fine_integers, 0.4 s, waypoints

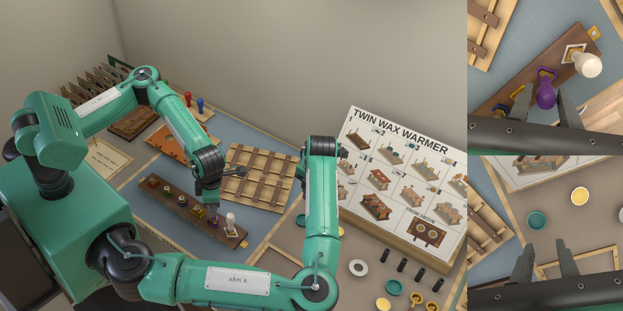R 603 -361 145, 0 0 -100, 0 -100 0, 32. L 400 -152 97, 1 -1 -100, -67 -74 0, 35. Base. Camera -100 -763 1166, 47 49 -73, 71 -70 -1
60274,-36089,14453,31401,41,-11,3171,39981,-15173,9674,29273,-11322,115,3543,0,0,0

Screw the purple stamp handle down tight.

60287,-36077,14473,31387,42,-12,3171,39928,-15197,9705,31298,2415,-2,3543,13,7,0
